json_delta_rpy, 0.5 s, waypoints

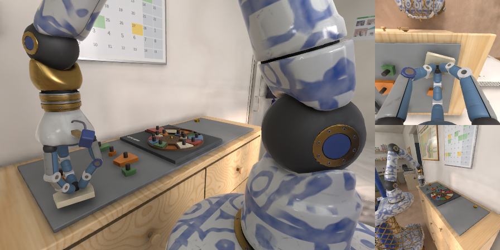R 407 176 53, 1 0 -100, 49 87 0, 7, tips 0 -12 146, 10 6 146, -10 6 147. Base. Camera 25 283 266, 63 -73 -27, -76 -65 2

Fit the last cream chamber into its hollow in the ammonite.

{"arm": {"position": {"x": 36.5, "y": -91.8, "z": 38.1}, "rotation": {"roll": 0.1, "pitch": 0.4, "yaw": 9.6}, "grip": 0.00, "thumb": {"thumb_x": 0.0, "thumb_y": 8.0, "thumb_z": -4.0}, "index": {"index_x": -11.0, "index_y": -6.1, "index_z": -5.9}, "middle": {"middle_x": 11.0, "middle_y": -7.0, "middle_z": -6.0}}, "base": {"forward": 0.0, "left": -0.1, "turn_left": 0.0}}
